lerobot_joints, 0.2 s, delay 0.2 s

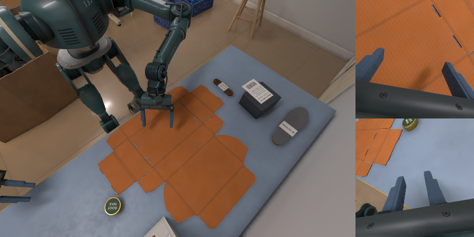R joints 17 72 -8 75 119 -69 -45, 501 -475 869, 54 61 -58, 55 -78 -30, 33. L joints 85 24 -92 88 72 -53 24, 574 -4 835, 41 -40 -82, -71 -71 0, 100. Torso joints 283. Base. Camera 874 -157 1476, -36 32 -88, 67 74 -1
{"right_j1.pos": 17.5, "right_j2.pos": 71.9, "right_j3.pos": -7.9, "right_j4.pos": 75.3, "right_j5.pos": 119.3, "right_j6.pos": -69.2, "right_j7.pos": -45.3, "right_grip.pos": 30, "left_j1.pos": 84.6, "left_j2.pos": 24.4, "left_j3.pos": -91.9, "left_j4.pos": 87.9, "left_j5.pos": 71.7, "left_j6.pos": -53.2, "left_j7.pos": 23.8, "left_grip.pos": 91, "t1.pos": 282.7, "forward.pos": 0.0, "left.pos": 0.0, "turn_left.pos": 0.0}

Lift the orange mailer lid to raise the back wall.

{"right_j1.pos": 36.8, "right_j2.pos": 63.9, "right_j3.pos": -23.9, "right_j4.pos": 70.1, "right_j5.pos": 113.2, "right_j6.pos": -69.4, "right_j7.pos": -49.7, "right_grip.pos": 30, "left_j1.pos": 84.6, "left_j2.pos": 24.4, "left_j3.pos": -91.8, "left_j4.pos": 88.0, "left_j5.pos": 71.8, "left_j6.pos": -53.3, "left_j7.pos": 23.8, "left_grip.pos": 91, "t1.pos": 282.2, "forward.pos": 0.0, "left.pos": 0.0, "turn_left.pos": 0.0}
